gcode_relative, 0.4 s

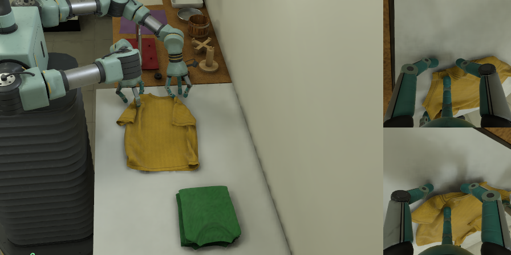R 411 160 826, 16 -9 -98, 96 -20 18, 61, tips 0 -39 147, 33 19 147, -33 20 147. L 606 181 827, 9 -35 -93, 75 -60 30, 41, tips 0 28 147, 24 -14 147, -25 -14 147. Base. Camera 374 -1165 1995, 15 69 -71, 99 -15 6

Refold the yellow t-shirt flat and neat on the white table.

T1 G91 G1 X0.5 Y9.3 Z-0.5 A3.0 B-0.4 C0.2 S61.3
T2 G91 G1 X0.9 Y2.3 Z0.3 A0.0 B0.0 C0.0 S41.0
